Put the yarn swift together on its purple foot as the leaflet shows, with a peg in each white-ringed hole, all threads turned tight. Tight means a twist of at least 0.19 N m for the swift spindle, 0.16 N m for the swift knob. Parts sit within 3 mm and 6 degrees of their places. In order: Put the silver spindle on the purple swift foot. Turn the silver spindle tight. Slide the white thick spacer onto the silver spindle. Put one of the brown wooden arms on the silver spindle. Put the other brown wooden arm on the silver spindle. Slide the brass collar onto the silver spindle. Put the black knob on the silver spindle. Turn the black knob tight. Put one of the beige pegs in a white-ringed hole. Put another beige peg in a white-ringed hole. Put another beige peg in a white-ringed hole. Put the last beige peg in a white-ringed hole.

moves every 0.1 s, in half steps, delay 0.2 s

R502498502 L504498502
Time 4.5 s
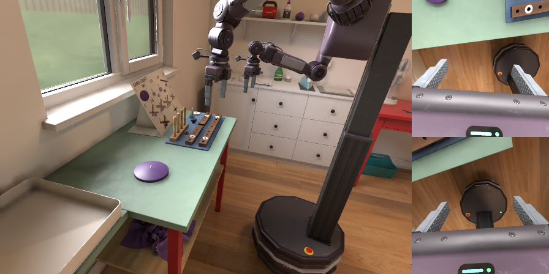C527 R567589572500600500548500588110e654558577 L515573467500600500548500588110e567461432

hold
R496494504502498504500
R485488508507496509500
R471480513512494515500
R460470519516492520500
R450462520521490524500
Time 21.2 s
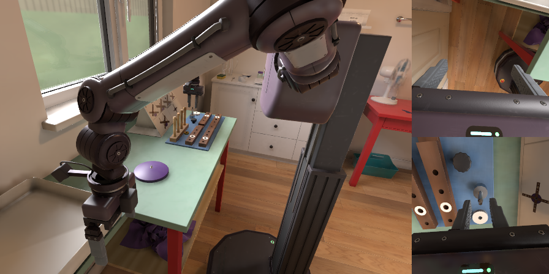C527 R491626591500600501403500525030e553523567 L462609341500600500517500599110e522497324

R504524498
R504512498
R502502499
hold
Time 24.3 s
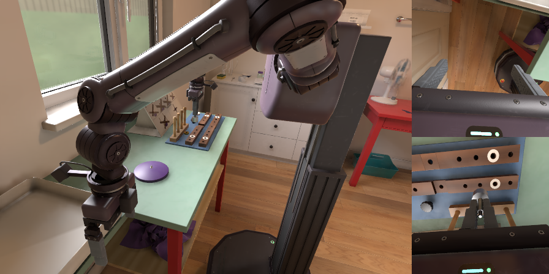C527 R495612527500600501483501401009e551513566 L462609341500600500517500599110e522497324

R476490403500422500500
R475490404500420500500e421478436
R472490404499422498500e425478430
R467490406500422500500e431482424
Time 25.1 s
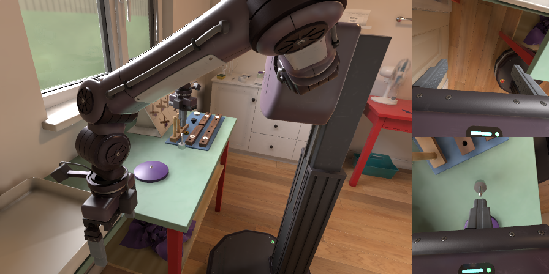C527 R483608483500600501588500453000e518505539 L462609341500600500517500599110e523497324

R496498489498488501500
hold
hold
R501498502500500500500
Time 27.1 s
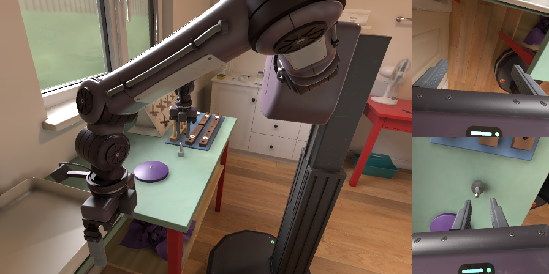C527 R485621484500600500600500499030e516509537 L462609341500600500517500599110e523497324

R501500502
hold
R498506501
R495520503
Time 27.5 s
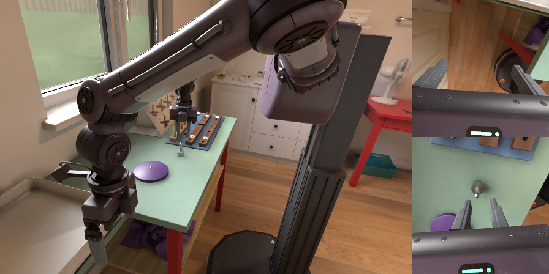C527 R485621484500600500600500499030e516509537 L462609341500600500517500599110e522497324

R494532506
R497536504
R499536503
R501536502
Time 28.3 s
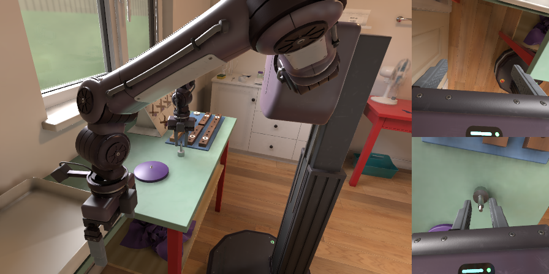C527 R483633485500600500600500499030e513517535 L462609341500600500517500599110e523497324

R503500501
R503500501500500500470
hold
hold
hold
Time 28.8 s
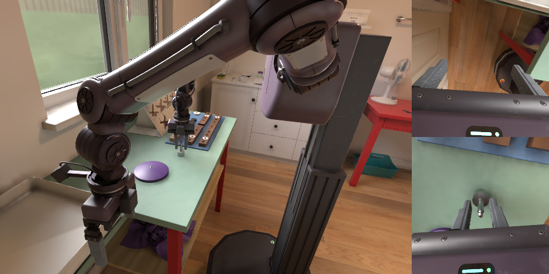C527 R483636485500600500600500499030e513519534 L462609341500600500517500599110e523497324

hold
hold
hold
hold
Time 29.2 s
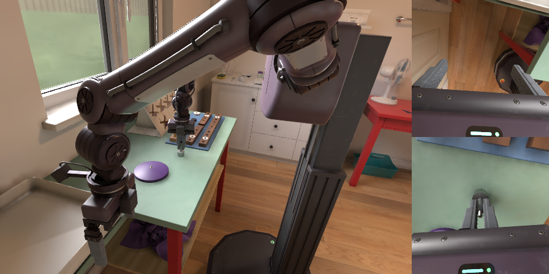C527 R483636485500600500600500499009e513519534 L462609341500600500517500599110e523497324

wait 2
R503482501e507508512
R503464501e513504523
R499448498500498500500e509486511
R493436492500494500500
R486432478500488500500
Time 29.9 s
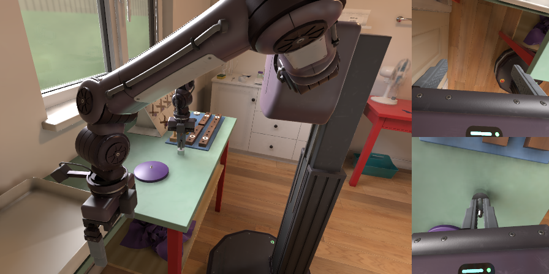C527 R483632485500600500600500499009e514519537 L462609341500600500517500599110e522497324

R475436463500482500500
R463450450500474500500
R454460436500468500500
R447466429500464500500
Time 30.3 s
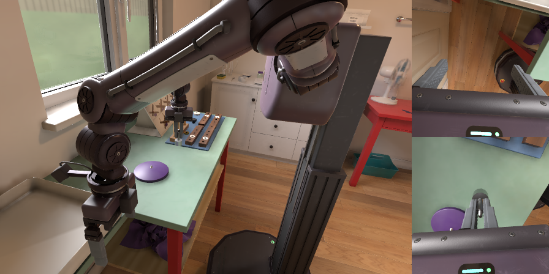C527 R478617478500600500599500511009e512511531 L462609341500600500517500599110e523497324

R447470429500462500500
R451474431498464501500
R454480434499466503500
R457490439499468503500
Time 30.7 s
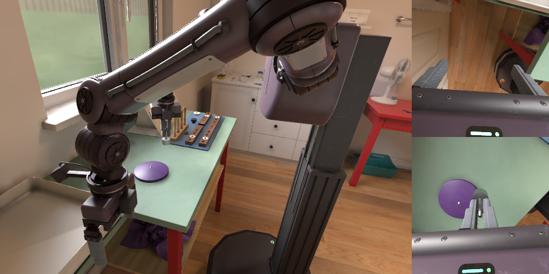C527 R466610462501600500592499538009e506508514 L462609341500600500517500599110e523497324

R461500446501472502500
R475514468500482500500
R491522489
R501516502
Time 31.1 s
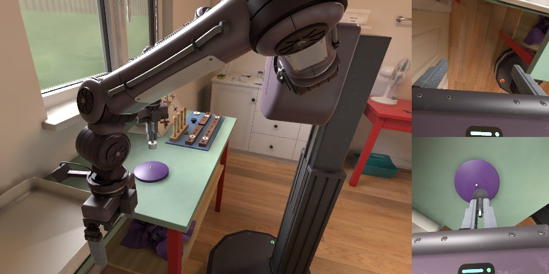C527 R457610449500600500581500558009e504509498 L462609341500600500517500599110e523497324

hold
hold
hold
R504516500
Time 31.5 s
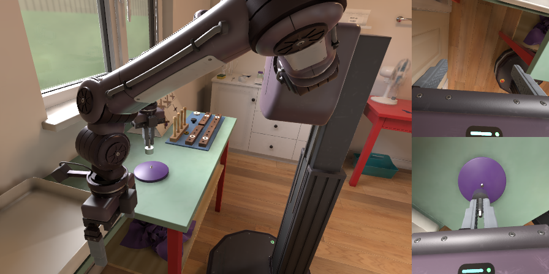C527 R456613448500600500581500559009e503511498 L462609341500600500517500599110e523497324

R505538502
R507552505501498502500
R506554506
R506544503
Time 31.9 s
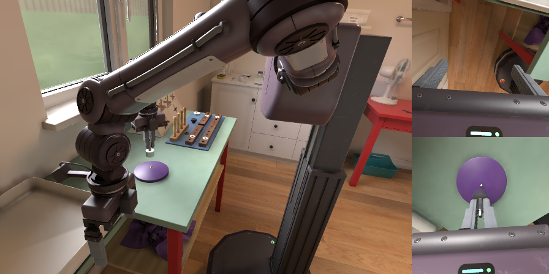C527 R457617448501600500581500559009e503514497 L462609341500600500517500599110e523497324

R504532503
R504522503
R503514501
R503506501
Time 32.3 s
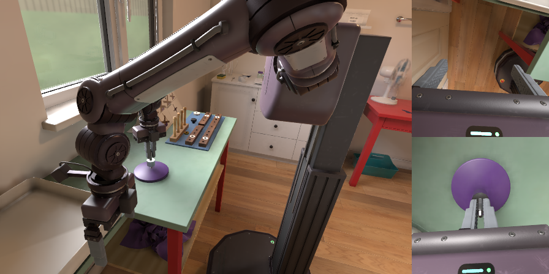C527 R457627449500600500580500560009e503520496 L462609341500600500517500599110e523497324

hold
hold
R502500499498546501500
R502500499498592501500
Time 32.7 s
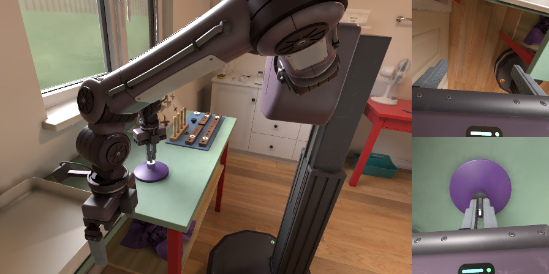C527 R457629449500600501580500560009e502521495 L462609341500600500517500599110e523497324

R502500499498606501500
R502500499498606501500
R502500499498608501500
R502500499498608501500
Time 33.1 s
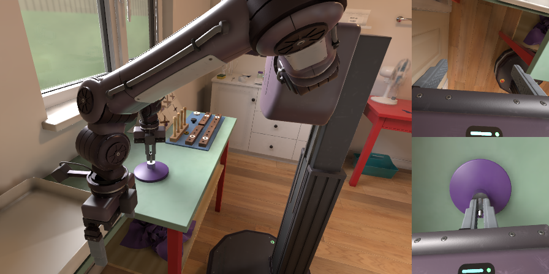C527 R457629449500600501600500499009e503527498 L462609341500600500517500599110e523497324

R502500499498608501500
R502500499498608501500
R503500501498608501500e502516499
R503500501499608503500e501502497
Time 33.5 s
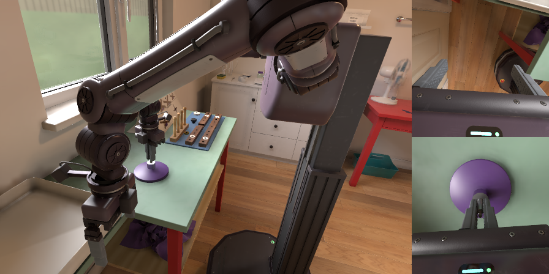C527 R457629449500600501567500426009e503534500 L462609341500600500517500599110e523497324

R503500501499608503500e502504499
R503500501499606503500e497504495
R503500501498606501500e496500493
R503500501500606500500
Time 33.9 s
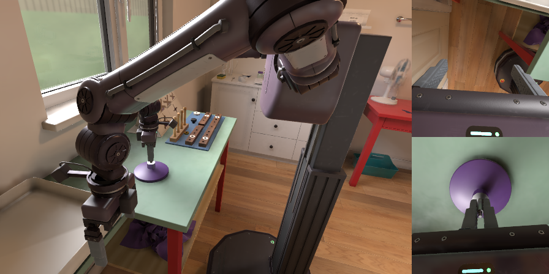C527 R457629449500600500490500400009e503534500 L462609341500600500517500599110e523497324

R503500501500606500500e501504493
R503500501500606500500e500496491
R503500501500606500500e501502493
R503500501500606500500e501504493
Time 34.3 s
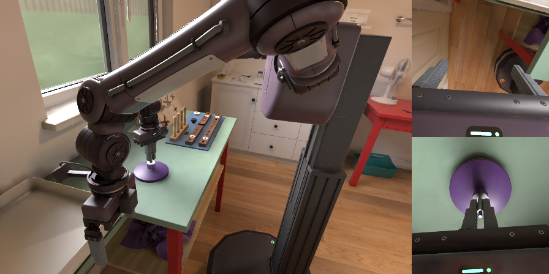C527 R457630449500600500421500439009e503534500 L462609341500600500517500599110e523497324

R503500501500606500500e501500493
R503500501500606500500e501504493
R503500501500606500500
R503500501500606500500
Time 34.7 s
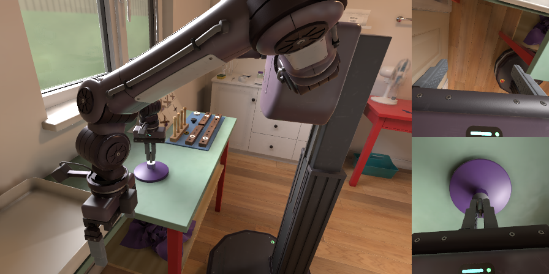C527 R457630449500600500400500506009e503534500 L462609341500600500517500599110e523497324

R504500500500608500500
R504500500500606500500
R504500500500606500500e501504493
R504500500498606501500
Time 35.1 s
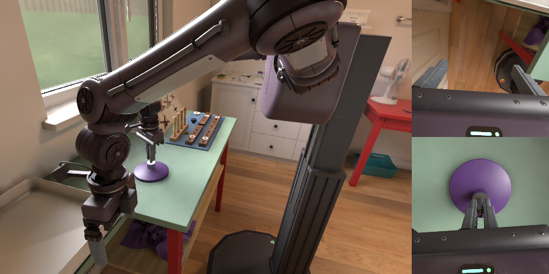C527 R457630449500600500445500584009e505540501 L462609341500600500517500599110e523497324

R504500500500606500500
R503498501500600500500
R503498501498560501500
R503498501500520500500
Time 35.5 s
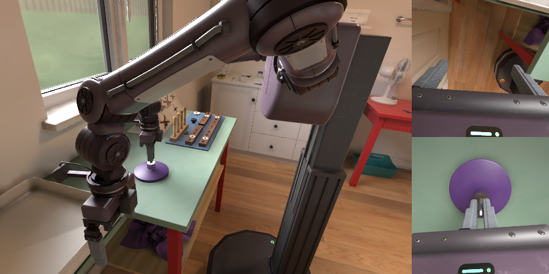C527 R457630449500600500514500599009e505541501 L462609341500600500517500599110e523497324

hold
hold
R504500500500500500513
hold
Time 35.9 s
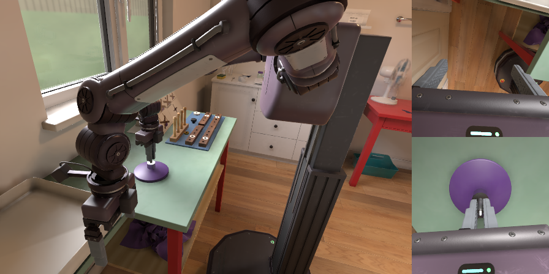C527 R457630449500600500540500592009e505543501 L462609341500600500517500599110e523497324

hold
hold
hold
R502498504
R502498504500492500500
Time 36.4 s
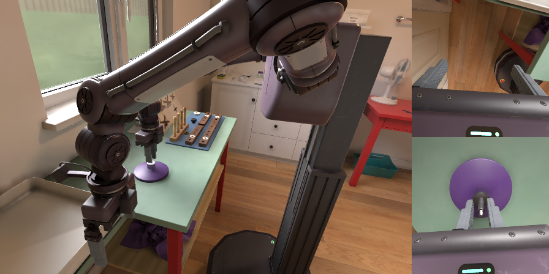C527 R457630449500600500540500592022e505543501 L462609341500600500517500599110e523497324

R502498504500454500500e496482493
R501498502498414501500
R501496502498396501500
R504498503500394500500
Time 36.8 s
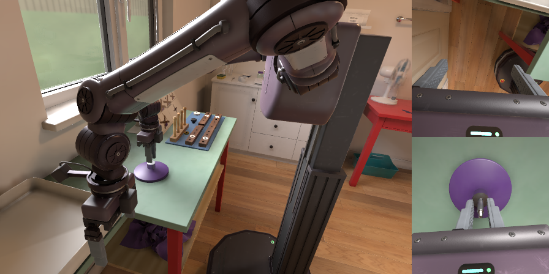C527 R457630449500600500516500599022e505542501 L462609341500600500517500599110e523497324

R503498501501394502500
R503498501501394502500e491462484
R504498503500394500500
R502498504500394500500e492468482
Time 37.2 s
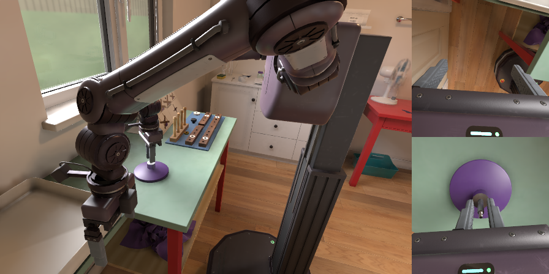C527 R457630449500600500439500579022e504537501 L462609341500600500517500599110e523497324

R504498503500396500500
R503496501500396500500
R503498501500394500500
R503498501500394500500
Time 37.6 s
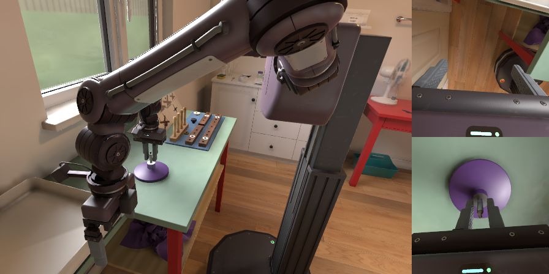C527 R457630449500600500400500499022e503527498 L462609341500600500517500599110e523497324

R504498503500394500500
R504498503500394500500
R502498504500394500500e499492487
R503498501500394500500e499506494
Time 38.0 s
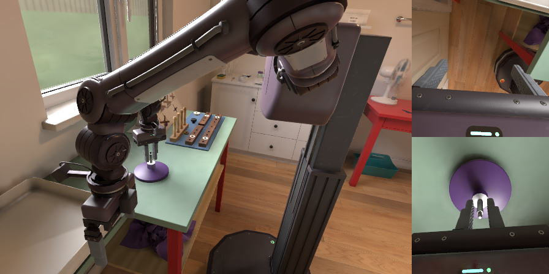C527 R457630449500600500433500426022e502522495 L462609341500600500517500599110e523497324

R503500501498396501500e497508499
R504498503498396501500e501500497
R504498503500394500500e499496489
R503500501500394500500e498508492
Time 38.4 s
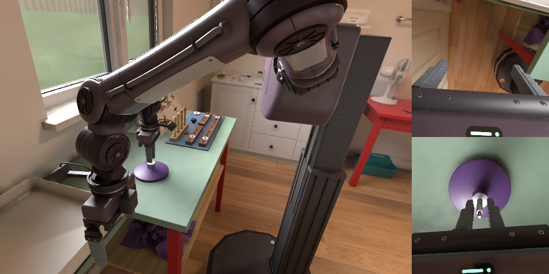C527 R457630449500600500498500400022e502522496 L462609341500600500517500599110e523497324

R503498501500394500500e500510496
R502498504500394500500e499504494
R502498504500394500500e499506494
R503498501498394501500e498502496
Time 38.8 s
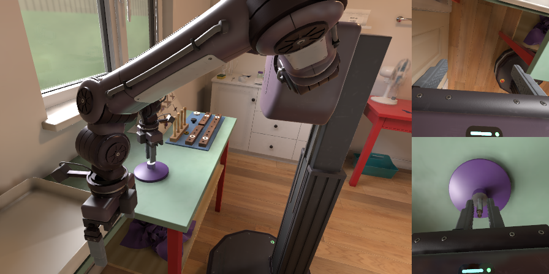C527 R457630449500600500579500439022e502522495 L462609341500600500517500599110e523497324

R503498501498394501500e500500496
R503498501500394500500e500504491
R504498503500394500500e499504494
R504500503500402500478
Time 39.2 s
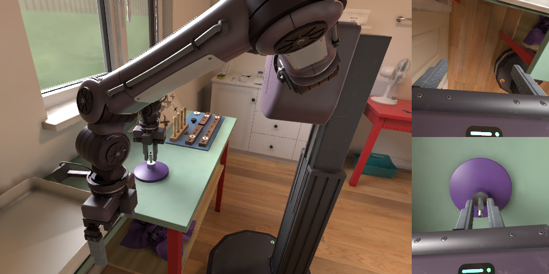C527 R457630449500600500599500516022e502521495 L462609341500600500517500599110e523497324

R504500503500440500500
R503498501500480500500
hold
hold
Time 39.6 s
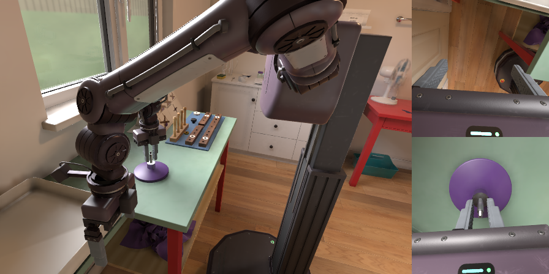C527 R457630449500600500580500559020e502520494 L462609341500600500517500599110e522497324

hold
R501498502501508502500
R501498502501546502500
R503498501500586500500
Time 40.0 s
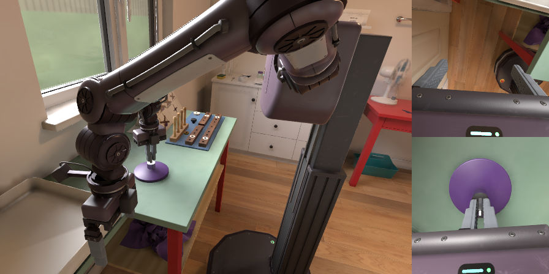C527 R457630449500600500582500558009e503520494 L462609341500600500517500599110e522497324

R503498501498604501500
R503498501498606501500
R503498501500606500500
R503498501498606501500
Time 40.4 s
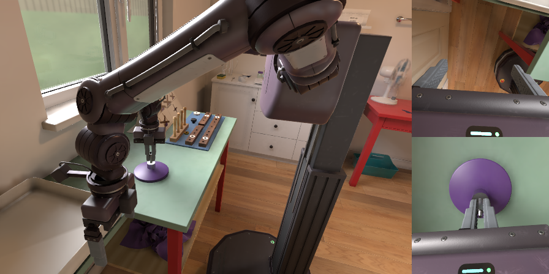C527 R457630449500600500600500498009e502524497 L462609341500600500517500599110e522497324

R503498501498606501500
R503498501500606500500
R503498501500606500500
R503496501498606501500e503514501
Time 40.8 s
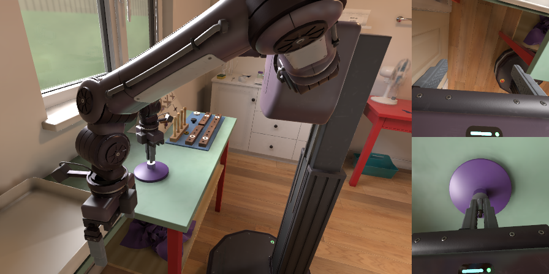C527 R457630449500600500558500419009e503532499 L462609341500600500517500599110e523497324

R503496501498606501500e497502495
R504496500500604500500e502500495
R504496500500606500500e501502493
R504496500500606500500e500500491
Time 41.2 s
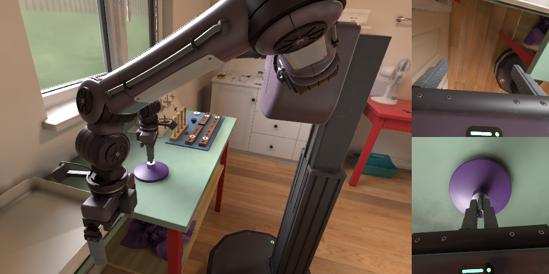C527 R457630449500600500481500402009e503534500 L462609341500600500517500599110e523497324

R504496500500606500500e501502493
R504496500500606500500e501500493
R504496500500606500500e500496491
R504496498500606500500e499500489
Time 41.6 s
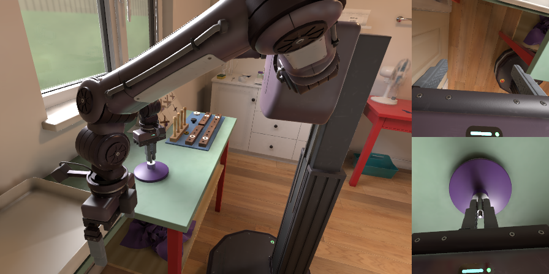C527 R457630449500600500415500448009e504534500 L462609341500600500517500599110e523497324

R504496498500606500500e500504491
R502496499500606500500e499500489
R502496499500606500500e502502492
R502496499500606500500e503502494
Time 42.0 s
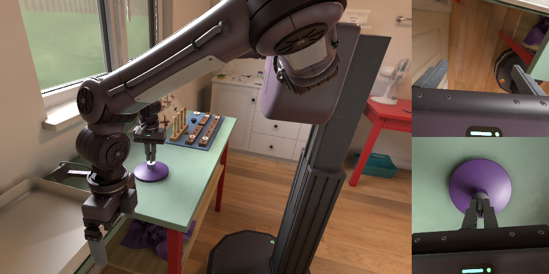C527 R457630449500600500401500517009e503534500 L462609341500600500517500599110e523497324

R502496499500606500500e499496489
R502496499500606500500e500500491
R502496499500606500500e500504491
R502496499500606500500
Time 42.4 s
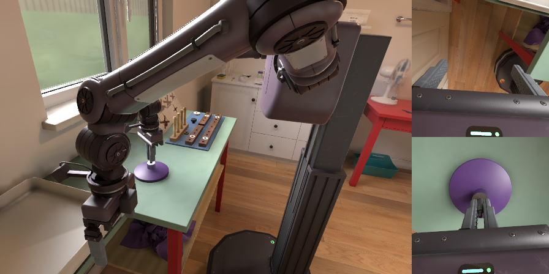C527 R457630449500600500454500589009e504534500 L462609341500600500517500599110e523497324

R502496499500606500500
R502496499500600500500
R503496501500562500500
Re501498493
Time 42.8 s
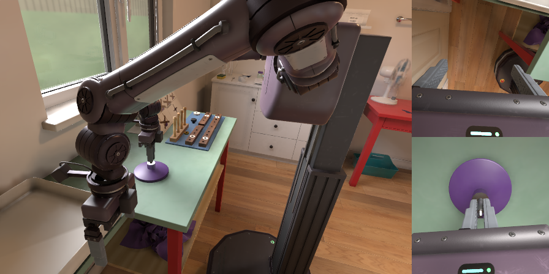C527 R457630449500600500532500595009e504539501 L462609341500600500517500599110e523497324

hold
hold
R501496502500500500513
hold
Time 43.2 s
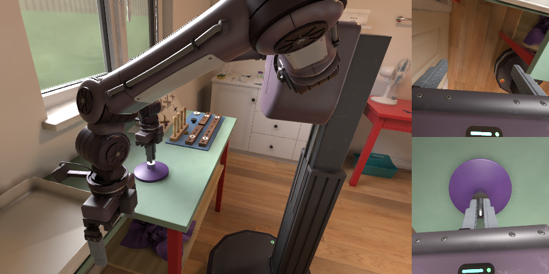C527 R457630449500600500540500592009e504539501 L462609341500600500517500599110e523497324

hold
R503496501
R504498503500492500500
R504498503500454500500
R504498503500414500500
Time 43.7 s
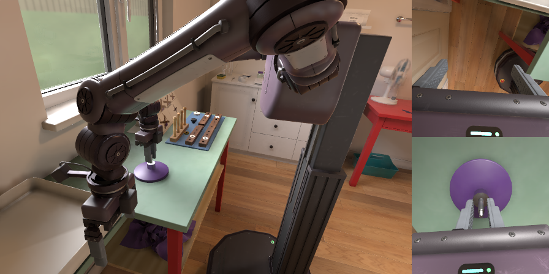C527 R457630449500600500539500592022e504538501 L462609341500600500517500599110e523497324

R503498501498396501500e495476491
R504500503500394500500
R504498503500394500500 L503498501
R503498501500394500500
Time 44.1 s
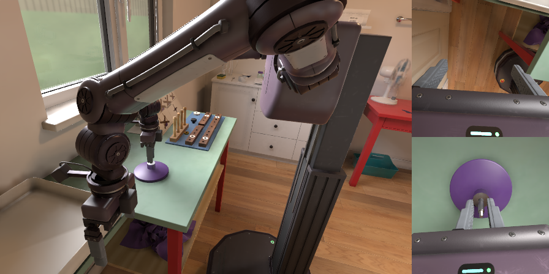C527 R457630449500600500476500597022e503533500 L462609341500600500517500599110e522497324

R503498501500394500500e498470483
R504498503500394500500
R502496504500394500500
R503498501500396500500
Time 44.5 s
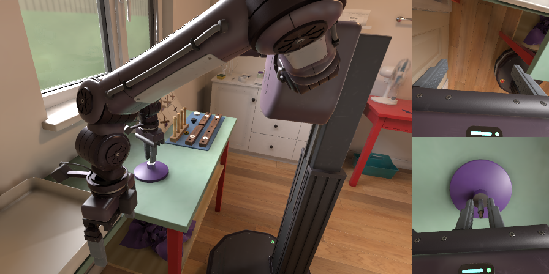C527 R457630449500600500418500557022e503529498 L462609341500600500517500599110e522497324

R504498503500396500500e499470478
R504498503500394500500e499482485
R501498502498394501500e497498495
R503498501498394501500e499504498
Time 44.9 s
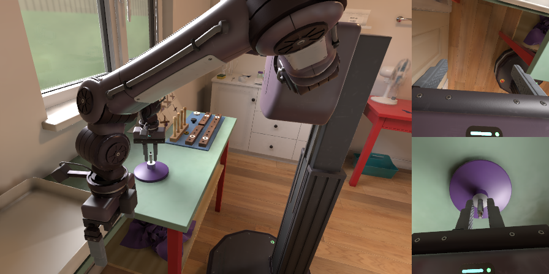C527 R457630449500600500402500479022e502522495 L462609341500600500517500599110e523497324

R504498503500394500500e499506494
R504500503500394500500e499506494
R503498501500394500500e500502491
R503498501501394502500e499504494
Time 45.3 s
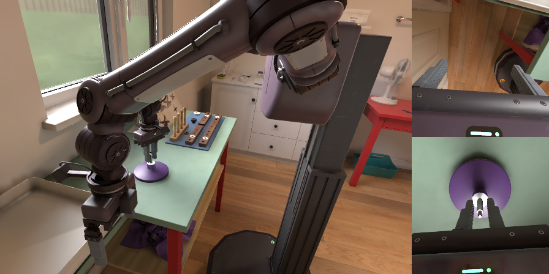C527 R457630449500600500449500414022e502522495 L462609341500600500517500599110e522497324

R503498501500394500500e497502495
R504498503500394500500e500504496 Le493500504
R504498503500394500500e499502494
R502498504500396500500e497504495
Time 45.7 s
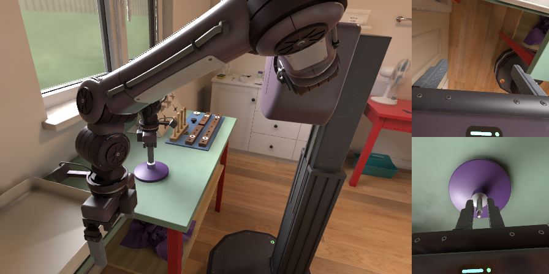C527 R457630449500600500539500408022e502522495 L462610341500600500517500599110e523498324

R503500501500394500500e501506493
R501498502500394500500e501504493
R503498501500394500500e499504494
R504498503500394500500e500504496
